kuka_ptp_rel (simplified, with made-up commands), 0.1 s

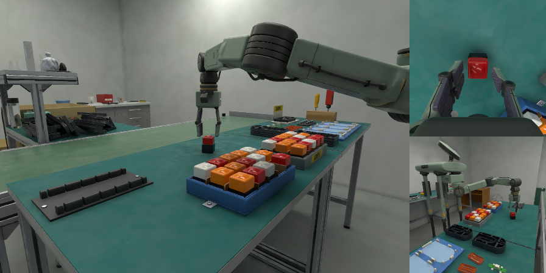R joints -48 106 92 82 -106 -91 26, 802 56 79, 0 0 -100, -87 -49 0, 52. Torso joints 597. Base. Camera 246 697 241, 65 -73 -21, -74 -67 0

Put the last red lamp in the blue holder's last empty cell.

PTP_REL {A1 0.00, A2 -0.11, A3 0.06, A4 0.06, A5 0.11, A6 0.09, A7 -0.04}
